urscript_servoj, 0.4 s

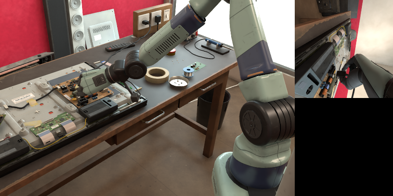R joints -24 41 40 108 -48 -18 -57, 304 558 98, 56 57 -60, -71 71 1, 7, tips 11 32 123, 15 63 125, 7 45 63, -10 43 56, -22 42 51. Camera -618 308 686, 84 2 -55, 4 -100 3
servoj([-0.4218, 0.7231, 0.6905, 1.8880, -0.8375, -0.3160, -0.9908])
rq_move(236)
set_thumb([0.011, 0.032, 0.123])
set_index([0.015, 0.063, 0.125])
set_middle([0.007, 0.045, 0.063])
set_ring([-0.010, 0.043, 0.056])
set_little([-0.022, 0.042, 0.051])

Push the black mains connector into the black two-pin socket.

servoj([-0.4387, 0.7228, 0.6711, 1.8958, -0.8181, -0.3320, -1.0073])
rq_move(255)
set_thumb([0.018, 0.071, 0.103])
set_index([0.024, 0.021, 0.100])
set_little([-0.021, 0.042, 0.050])
